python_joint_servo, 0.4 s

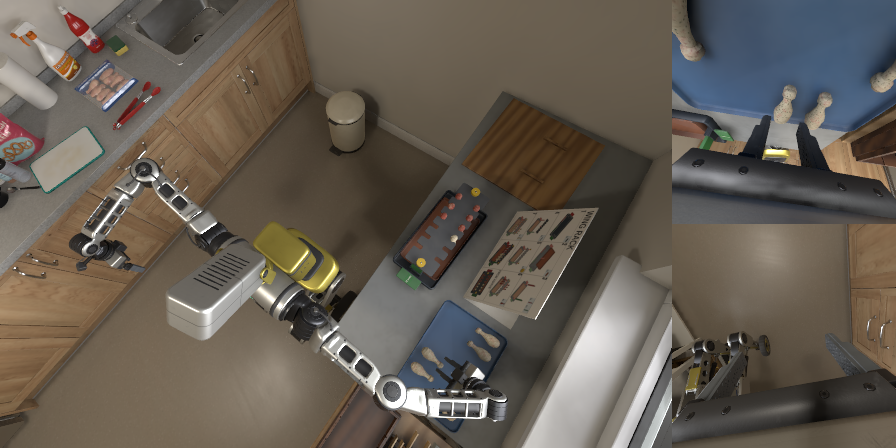R joints 23 114 -16 109 114 -90 11, 308 -458 177, 0 0 -100, 0 -100 0, 110. L joints 132 83 63 43 52 110 -43, -106 641 79, -4 -58 -82, 100 -7 0, 37. Torso joints 288. Base. Camera -27 381 1281, -20 -27 -94, -62 78 -9
right.servo_j([0.405, 1.992, -0.287, 1.910, 1.983, -1.578, 0.196])
right.gripper.move(0.110)
left.servo_j([2.306, 1.450, 1.105, 0.756, 0.913, 1.915, -0.757])
left.gripper.move(0.037)
torso.move(0.288)
base.move(0.000, 0.000, 0.000)

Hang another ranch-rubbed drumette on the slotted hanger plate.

left.servo_j([2.318, 1.438, 1.152, 0.786, 0.896, 1.837, -0.744])
